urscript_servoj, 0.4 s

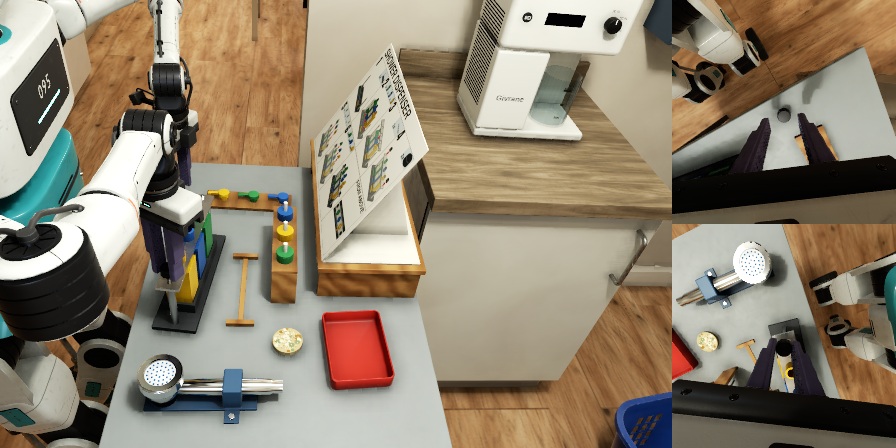R joints 104 40 -99 130 -82 83 -151, 321 -130 975, 0 0 -100, -86 52 0, 25. L joints 104 57 -125 140 78 -70 61, 285 217 876, 0 0 -100, 37 93 0, 45. Torso joints 385. Base. Camera 482 -769 1638, 13 75 -65, 99 -8 10
servoj([1.8178, 0.7059, -1.7332, 2.2694, -1.4263, 1.4506, -2.6298]) # right
rq_move(205) # right
servoj([1.8194, 0.9910, -2.1733, 2.4354, 1.3582, -1.2187, 1.0568]) # left
rq_move(165) # left
set_torso([0.385])
set_base([0.000, 0.000, 0.0000])

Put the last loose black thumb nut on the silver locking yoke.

servoj([1.8181, 0.7073, -1.7336, 2.2706, -1.4267, 1.4495, -2.6298]) # right
rq_move(227) # right
servoj([1.8011, 0.9977, -2.1856, 2.4329, 1.3297, -1.2091, 1.0568]) # left
